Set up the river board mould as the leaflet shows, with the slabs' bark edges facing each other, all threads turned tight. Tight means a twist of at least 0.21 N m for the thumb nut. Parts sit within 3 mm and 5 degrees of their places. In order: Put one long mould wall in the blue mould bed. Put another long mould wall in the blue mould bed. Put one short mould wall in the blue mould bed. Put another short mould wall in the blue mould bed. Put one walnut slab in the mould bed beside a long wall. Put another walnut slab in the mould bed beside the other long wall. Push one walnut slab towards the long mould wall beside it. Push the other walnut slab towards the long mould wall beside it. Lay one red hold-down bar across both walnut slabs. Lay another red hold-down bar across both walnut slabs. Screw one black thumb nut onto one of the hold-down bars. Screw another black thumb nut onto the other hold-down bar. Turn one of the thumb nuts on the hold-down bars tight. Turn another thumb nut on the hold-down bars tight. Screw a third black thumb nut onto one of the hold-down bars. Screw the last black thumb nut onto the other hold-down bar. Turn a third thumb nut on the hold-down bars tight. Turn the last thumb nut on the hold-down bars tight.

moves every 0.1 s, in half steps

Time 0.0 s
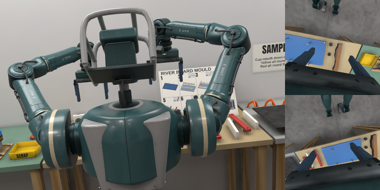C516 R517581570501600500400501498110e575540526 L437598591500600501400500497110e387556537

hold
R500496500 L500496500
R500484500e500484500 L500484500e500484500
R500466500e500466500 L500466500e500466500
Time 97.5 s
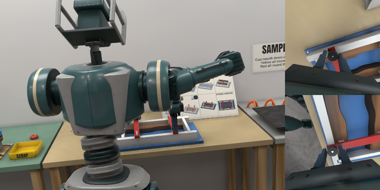C516 R524647611500600501486499599037e581567569 L476648660499600500592501461037e414576622

R500502500500392500500 L500500500500392500500
R500500500500392500500e500494500 L500498500500392500500
R500500500502392500500 L500500500500392500500
R500498500502392500500 L500500500500392500500
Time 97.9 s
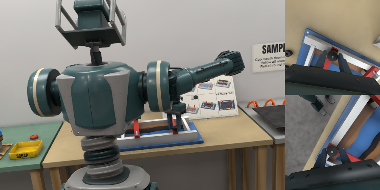C516 R524647611499600501420499560037e581567569 L476648660500600500592500539037e413575622

R502500500500416498500e498496502 L500500500500416500500
R502500500500458498500 L500500500500458500500
hold
hold
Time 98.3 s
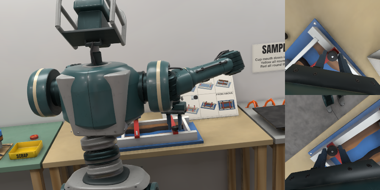C516 R524647611500600501406500535037e581566569 L476648660500600501578500563037e413575622

hold
R500500500500500500463 L500500500500500500463
hold
hold
hold
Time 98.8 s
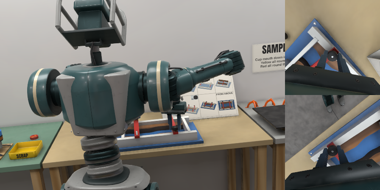C516 R524647611500600501406500535029e581566570 L476648660500600501578499563031e413575622

hold
hold
R498500500500524502500 L500500500500524500500
R498500500500566502500 L500500500500566500500
R498500500500596502500e500500500 L500500500500596500500
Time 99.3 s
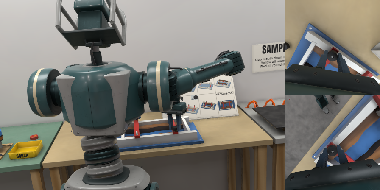C516 R524647611500600501415500553029e581567569 L476648660500600501589500545031e413575622

R498500500500608502500 L500500498500608500500
R498500500500606502500 L498500498500606500500
R498500500500606502500 L498500498500606500500
R498500500500608502500e502502498 L498500498500608500500
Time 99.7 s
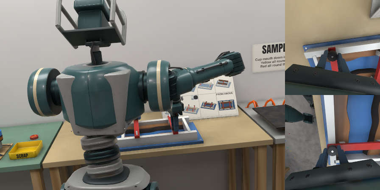C516 R524647611500600500487500599029e581568570 L476648660500600500592500460031e413576622

R498500500500608502500 L498500498500608500500
R498500500500606502500 L498500498500608500500
R498500500500608502500e503502496 L496500498500608500500
R498500500500608500500 L496500500500608500500
